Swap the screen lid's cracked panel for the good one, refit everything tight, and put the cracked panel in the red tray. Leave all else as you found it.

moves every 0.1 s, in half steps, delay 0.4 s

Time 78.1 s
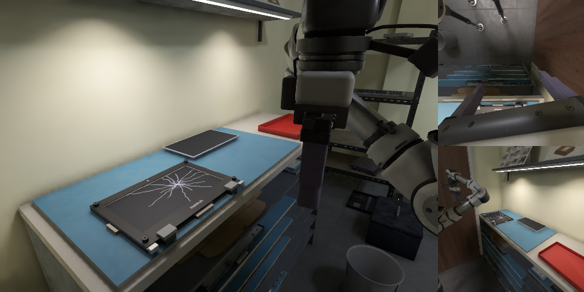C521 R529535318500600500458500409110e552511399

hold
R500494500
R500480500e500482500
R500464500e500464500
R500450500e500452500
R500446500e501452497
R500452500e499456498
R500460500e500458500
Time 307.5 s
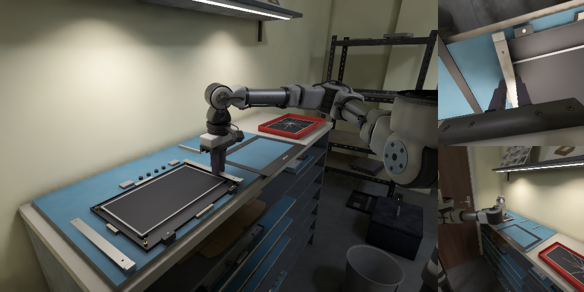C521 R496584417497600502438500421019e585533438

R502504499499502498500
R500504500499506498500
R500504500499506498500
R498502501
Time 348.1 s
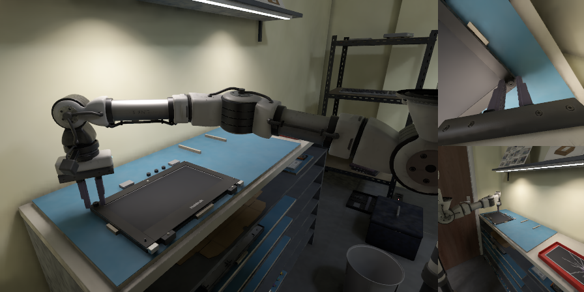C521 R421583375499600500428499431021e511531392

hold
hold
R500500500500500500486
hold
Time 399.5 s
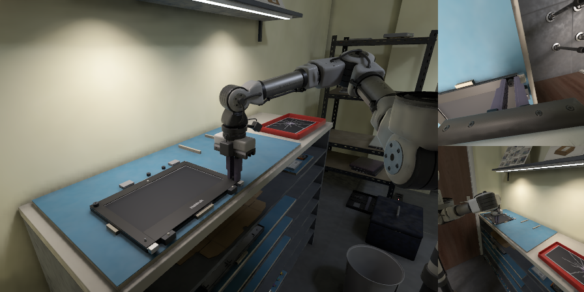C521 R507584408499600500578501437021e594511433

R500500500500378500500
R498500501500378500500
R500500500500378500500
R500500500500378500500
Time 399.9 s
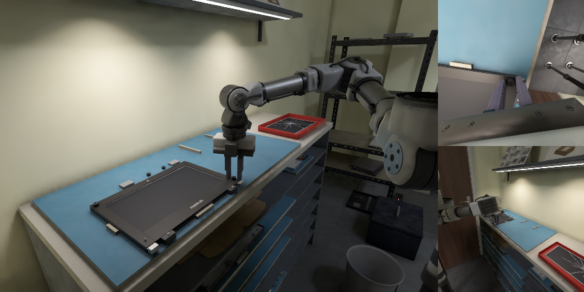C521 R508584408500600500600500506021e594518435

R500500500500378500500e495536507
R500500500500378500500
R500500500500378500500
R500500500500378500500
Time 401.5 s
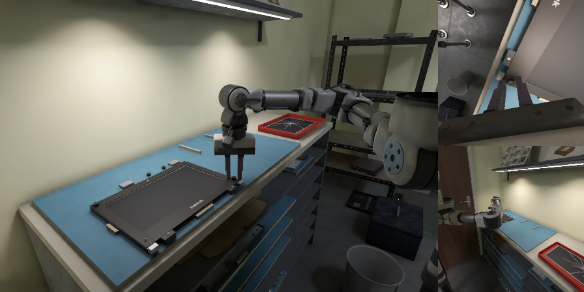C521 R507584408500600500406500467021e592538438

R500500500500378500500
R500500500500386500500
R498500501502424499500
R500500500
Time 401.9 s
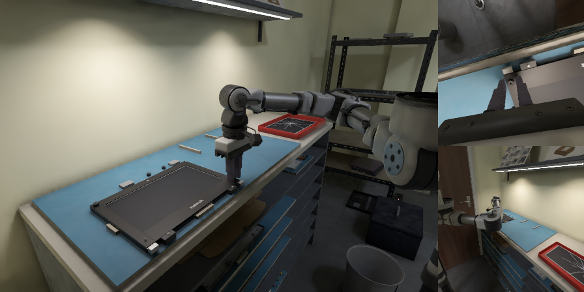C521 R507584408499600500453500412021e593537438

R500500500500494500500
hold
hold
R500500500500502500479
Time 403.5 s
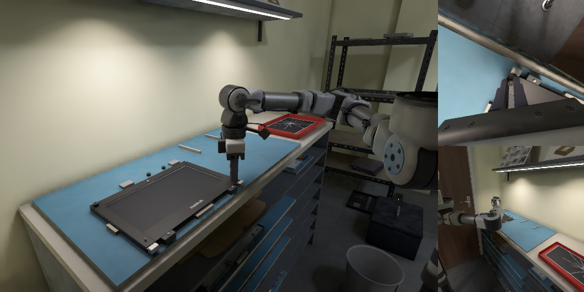C521 R507584408500600500473500404011e593537438

R500500500500628500500
R500500500500628500500
R500500500500628500500
R500500500500628500500
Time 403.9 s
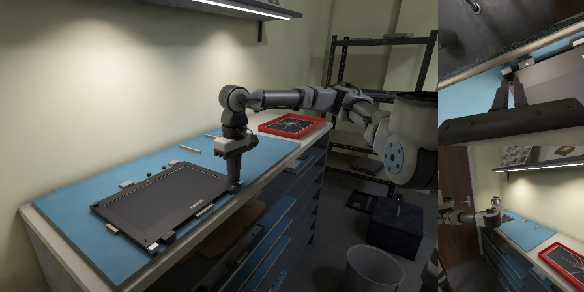C521 R507584408500600500413500450011e593533438

R500500500500628500500
R500500500500628500500
R500500500500628500500
R500500500500628500500
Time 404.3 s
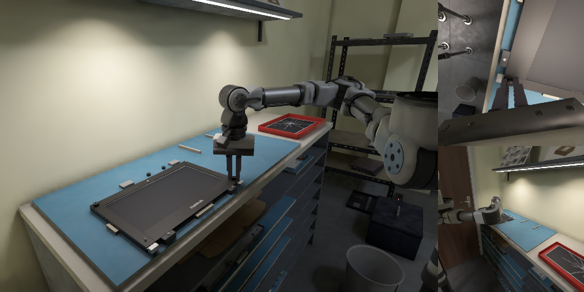C521 R507584408500600500407500536011e594527437

R500500500500628500500
R500500500500628500500
R500500500500628500500
R500500500500628500500
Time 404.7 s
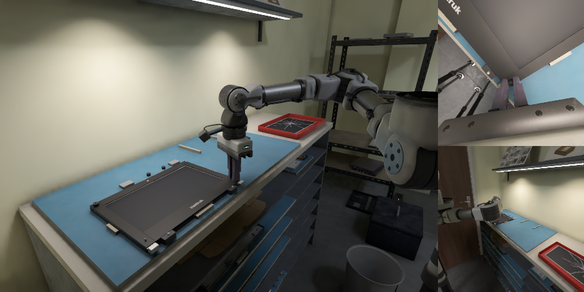C521 R507584408500600500480500598011e594521436

R500500500502628499500e498490496
R500500500502630499500e498502501
R500500500500630500500
R500500500500630500500e498502501
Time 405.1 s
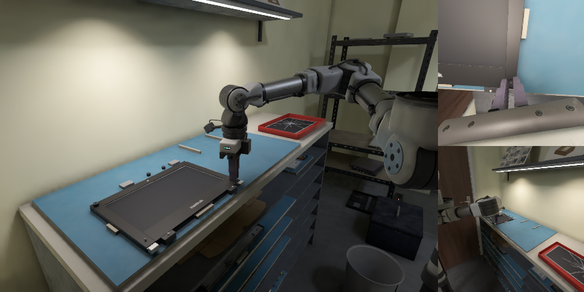C521 R507584408500600500554500584011e594514434

R500498500500630500500
R500500500500628500500e500488496
R500500500500630500500
R500500500500604500500
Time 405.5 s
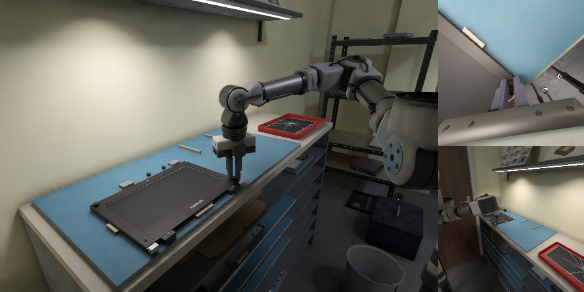C521 R507584408500600501600500499011e594514434

R501500502500556500500
hold
hold
hold
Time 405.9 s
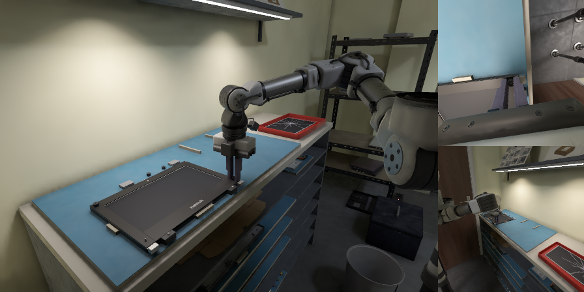C521 R507584408500600501571501430012e594509432

R500498500500500500510
hold
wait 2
R500500500
hold
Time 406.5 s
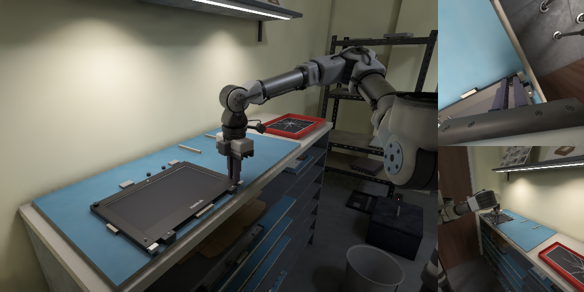C521 R507584408500600500560500420011e594509432

R496490502500492500500
R488472504500480500500
R471468513500450500500
R447482523500412500500
R431496531500386500500
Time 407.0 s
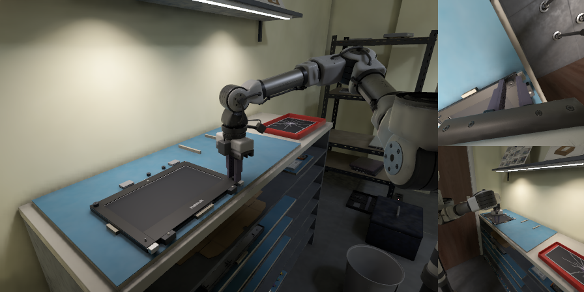C521 R507583408500600500562500421021e594509432

R425502534500376500500
R425500534500372500500
R425500534500372500500
R423502535501372502500
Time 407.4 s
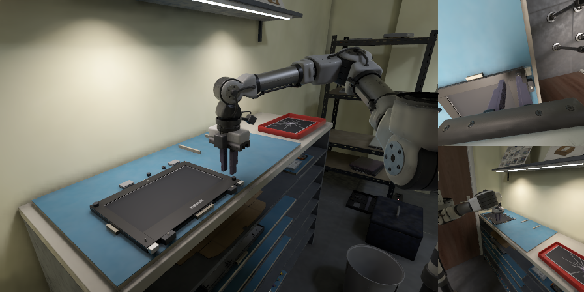C521 R498579412500600500593500463021e586513433

R423502535501372502500
R424500532501372502500
R424500532501372502500
R425502534501372502500
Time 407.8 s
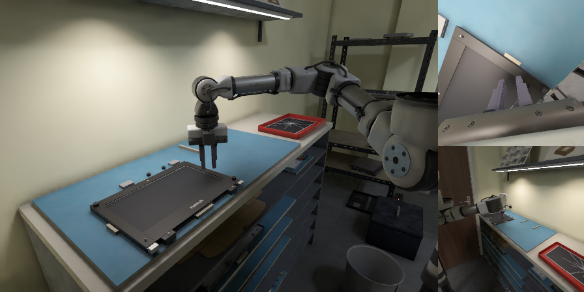C521 R485579418500600499592500539021e573521434

R425502534501372502500
R427500533501376502500
R429500532501382502500
R439500527501398502500
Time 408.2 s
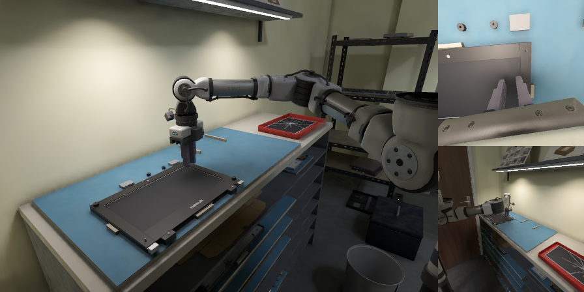C521 R467579425500600499516501599021e558527431

R453500522501420502500
R470498516503446501500
R482500509503468501500
R491500505501484502500
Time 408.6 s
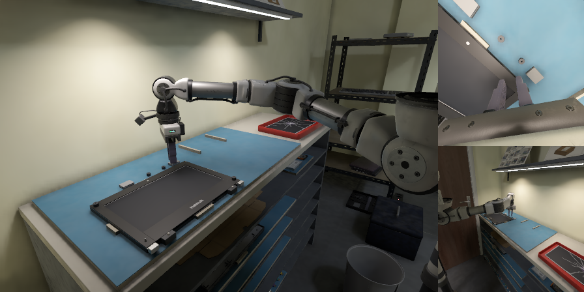C521 R455579431500600499446501584021e544530425

hold
hold
hold
R500516500
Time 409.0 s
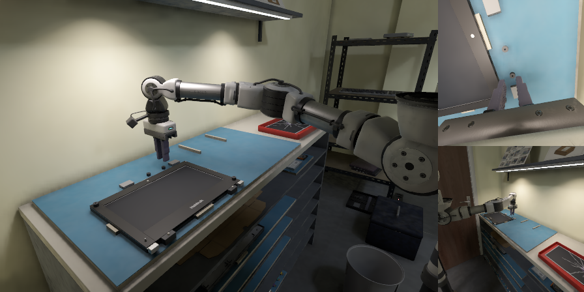C521 R449579434500600500420500560021e539530422

R500532500
R500540500
R499532498
R500522500
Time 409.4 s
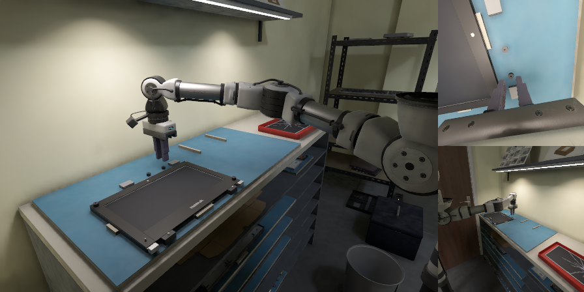C521 R449581434499600500420499560021e539530423

R500512500
R500506500
R500502500
hold
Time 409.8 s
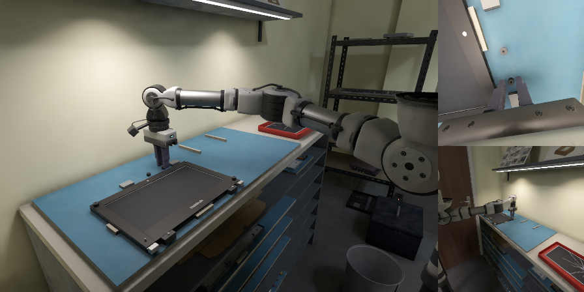C521 R449586434499600500420499560021e540534423

hold
R500500500500500500479
hold
hold
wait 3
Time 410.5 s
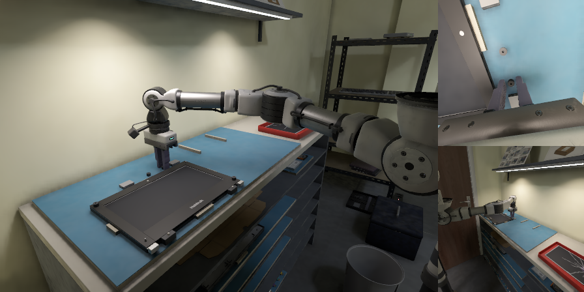C521 R449587434499600500420499560021e540534423

R500490500
R500470500
R507456501500480500500
R521454505500446500500
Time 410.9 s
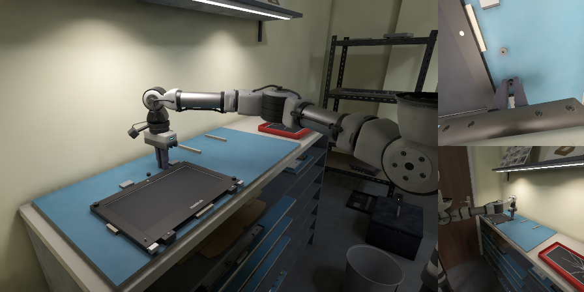C521 R449587434499600500420499560011e540534423

R533468508500414500500
R540484509500394500500
R545496508501384497500
R545498508501380497500
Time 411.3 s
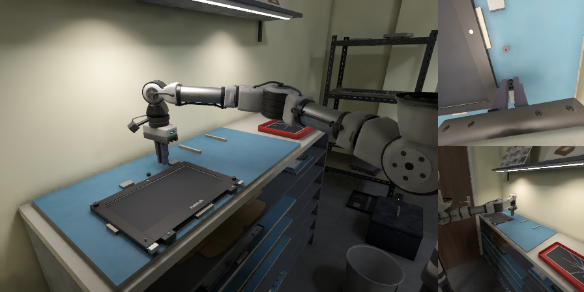C521 R452579434499600500408499540011e541531424

R543500509499384498500
R540500509498392501500
R535500507500410500500
R525498505500432500500
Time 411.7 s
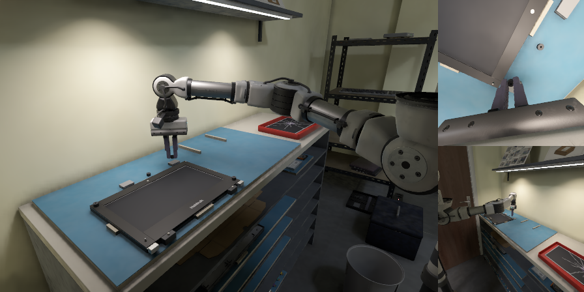C521 R460578436500600501408500461011e550530428

R515500503499454498500
R510500502499474498500
R504500500500486500500
hold
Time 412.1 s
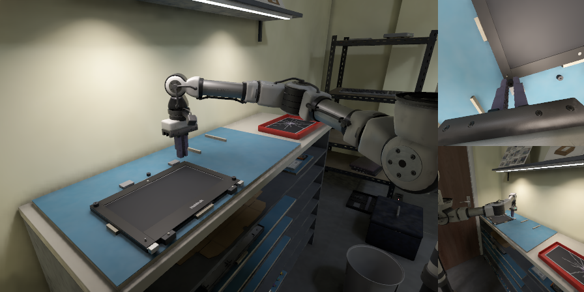C521 R467578437499600500444500417011e557531432

R500500500
hold
hold
R500510500500496500500
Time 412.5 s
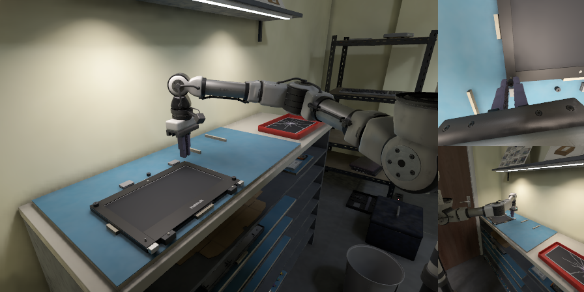C521 R468578437499600500452500412011e558531432

R500520500500492500500
R500520500e504518503
R500514500
R500508500
R500510500
R500510500500498500500
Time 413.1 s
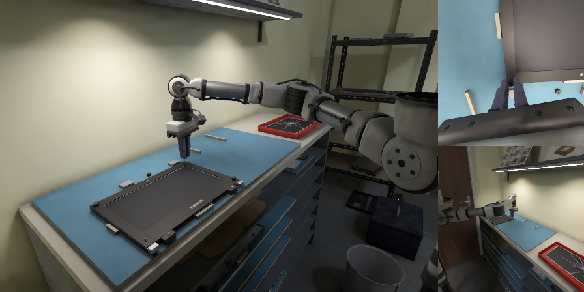C521 R468581437499600500455500411011e558533432

R500512500
hold
hold
R500502500500550500500
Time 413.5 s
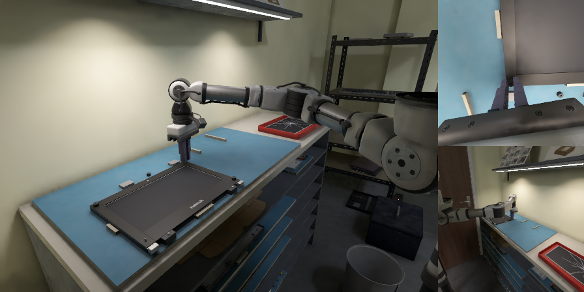C521 R468583438499600500455500411011e558534433

R500502500500600500500
R500502500500628500500
R500502500500628500500
R500502500500628500500
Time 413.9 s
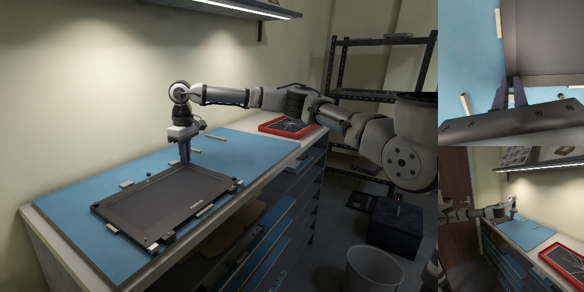C521 R468583438499600500447500415011e558534433

R500502500500628500500
R500502500500630500500
R500502500500628500500
R500502500500628500500
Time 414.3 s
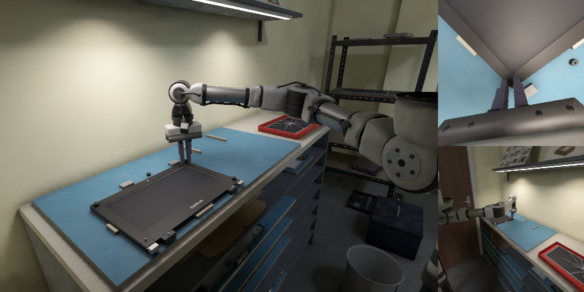C521 R468583438499600500401499488011e558533433

R502502499500628500500
R502502499500630500500e503502501
R502502499500628500500
R502502499500628500500
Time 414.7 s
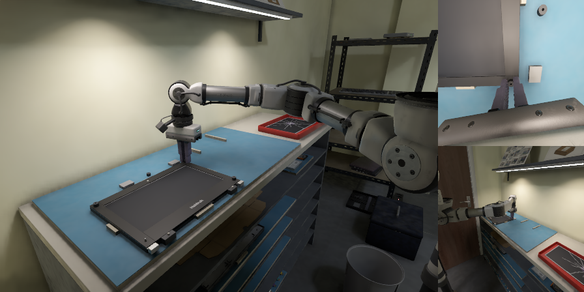C521 R467583438500600500421499562011e558531432

R502502499500628500500
R502502499500630500500
R502502499500628500500
R502502499500628500500
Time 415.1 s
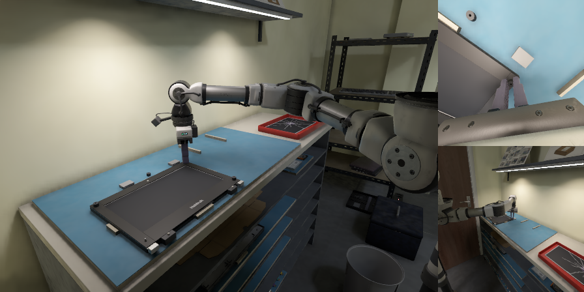C521 R467583438499600500510500599011e559531432

R502502499497628499500
R502502499497628499500
R502502499500628500500
R502502499500628500500
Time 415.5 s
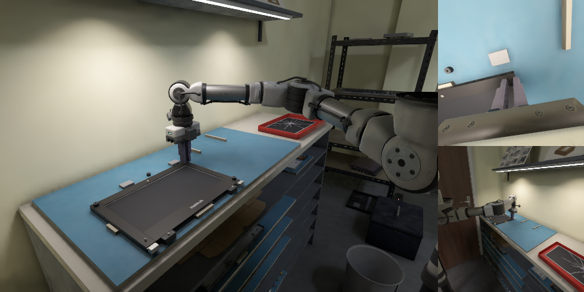C521 R467583438499600501578500563011e559529432

R502502499500630500500
R502502499499630498500
R502502499499620498500
R502502499500578500500
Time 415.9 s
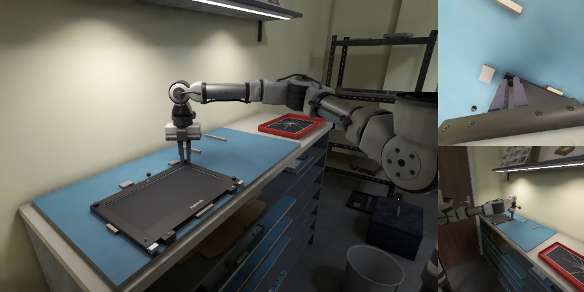C521 R467583438499600500598501479011e559526432

R500502500500532500500
hold
hold
R500502500499498498510
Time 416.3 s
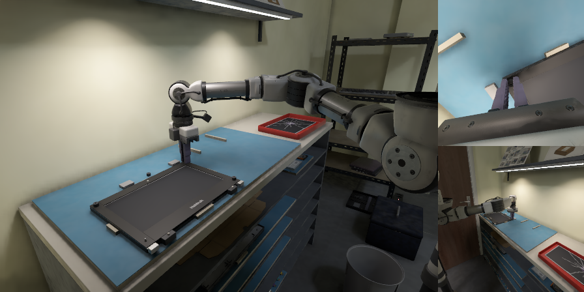C521 R468583438499600500548501412011e559523431

R500502500499496498500
R500502500500494500500
R500500500500486500500
R500500500500446500500
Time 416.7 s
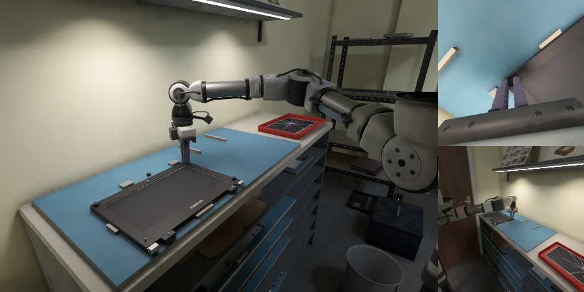C521 R468583438499600500543501410011e559523431

R500500500500402500500
R500500500500378500500
R500498500500374500500
R500500500500372500500
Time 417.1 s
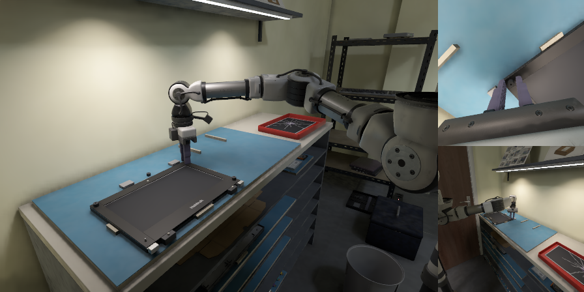C521 R468584438500600500564500423021e558524431

R500500500500372500500
R500500500500372500500
R500500500500374500500e499516503
R500500500500374500500
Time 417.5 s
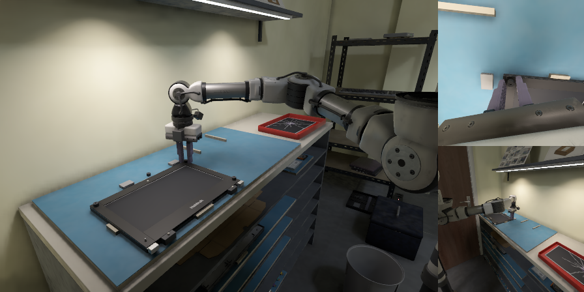C521 R468583438500600500599500490021e559526432

R499500498500372500500
R500500500500372500500
R500500500500372500500
R500500500500372500500
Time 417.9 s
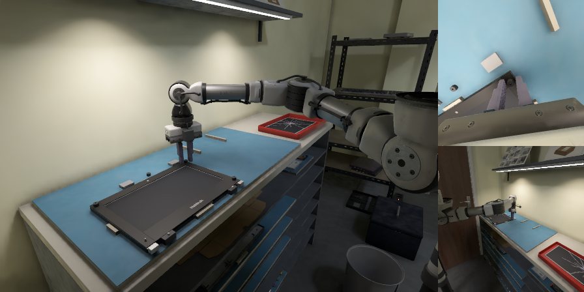C521 R468583438500600500563500578021e559529432

R500500500500372500500
R500500500500372500500
R500500500500374500500
R500500500500374500500
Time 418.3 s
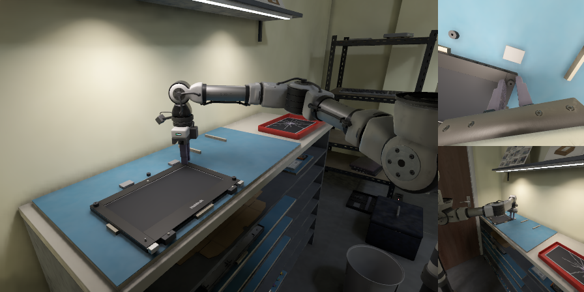C521 R468583438500600500478500598021e559531432

R500500500500372500500
R500500500500372500500
R500500500500372500500
R500500500500372500500
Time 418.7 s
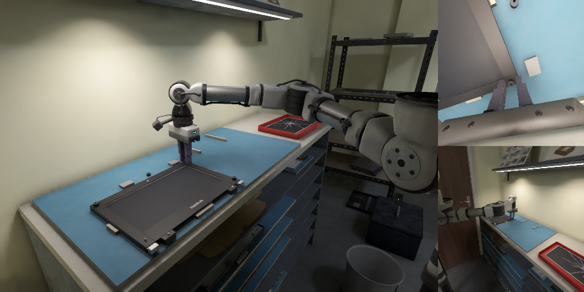C521 R468583438499600500416499555021e559532433

R500500500500372500500
R500500500500372500500
R500500500500382500500
R500502500502422499500
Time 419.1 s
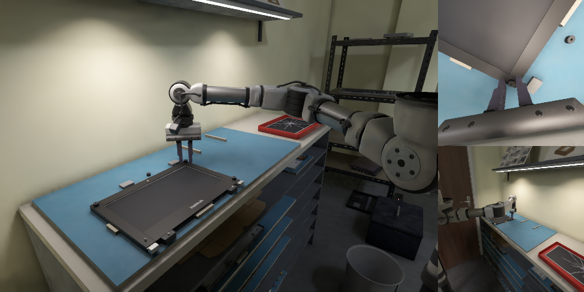C521 R468583438499600500409499458021e559533433

hold
R500500500500494500500
hold
R500500500
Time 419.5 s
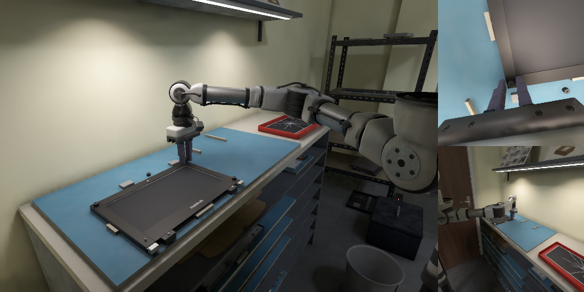C521 R468583438499600500453500412021e559534433

R500500500500500500487
hold
hold
hold
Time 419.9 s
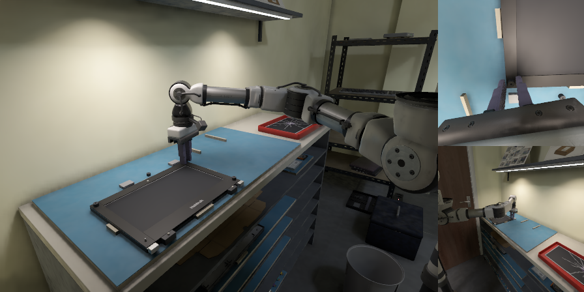C521 R468584438499600500456500410021e559534433

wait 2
R500500500500528500496
R500500500500574500500e496504500
R500500500500612500500
R500500500500626500500
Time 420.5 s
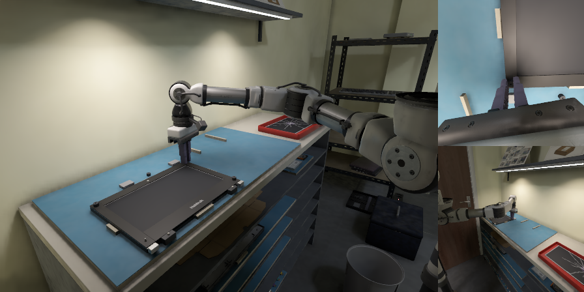C521 R468583438499600500456500410011e559534433

R500500500500628500500
R500500500500628500500
R500500500500628500500
R500500500500630500500
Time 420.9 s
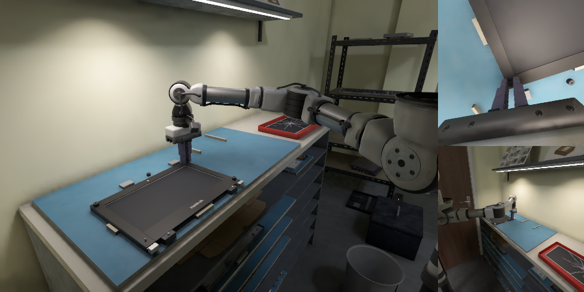C521 R468583438499600500410499456011e559534433

R500500500500630500500
R500500500500628500500
R500500500500628500500
R502500499500628500500
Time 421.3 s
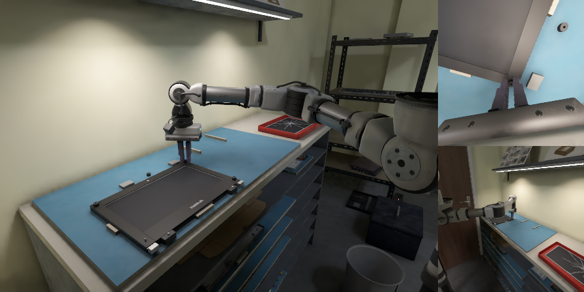C521 R468584438500600500410499543011e558532433

R502500499500628500500e503500501
R502500499500628500500
R500500500500628500500
R502500499500630500500
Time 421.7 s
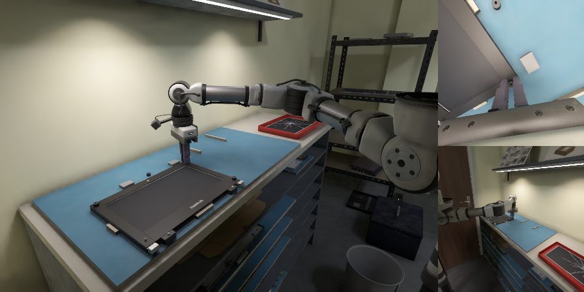C521 R467584438500600500467500594011e558531432

R502500499500630500500
R502500499500628500500
R502500499500628500500
R500500500500628500500
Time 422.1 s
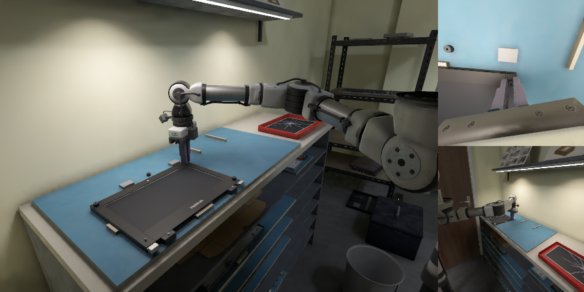C521 R468584438500600500552500585011e559530432

R499500498500628500500
R499500498500628500500
R499500498500628500500
R500500500500628500500
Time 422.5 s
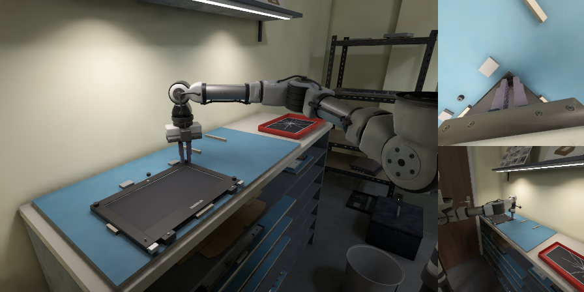C521 R468584438500600500599500512011e559527432

R500500500500602500500
R500500500500554500500
R499500498500516500500
hold
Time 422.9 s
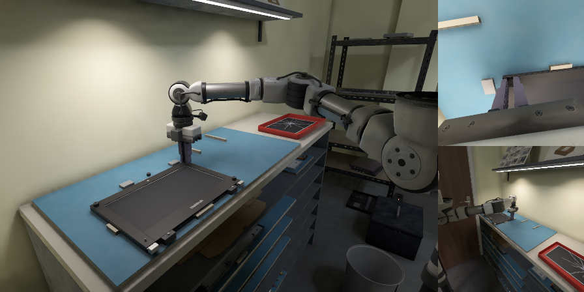C521 R468584438500600500563500422011e559525431

hold
R500500500500498500510
R500500500500496500500
R500500500500494500500
